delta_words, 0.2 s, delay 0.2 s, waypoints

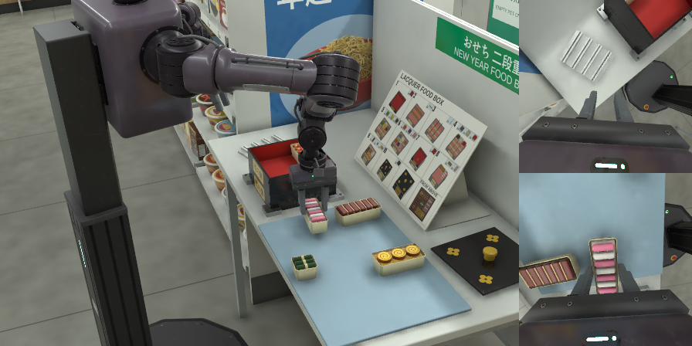R 81 913 1405, 0 100 -1, -98 0 -19, 46. L -163 803 1834, 29 95 -15, -45 0 -89, 31. Base. Camera 980, -3 50 87, 100 6 0

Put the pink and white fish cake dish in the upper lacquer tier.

R up 50 tipaway 0 close 1 L right 0 ccw 1 B500500500
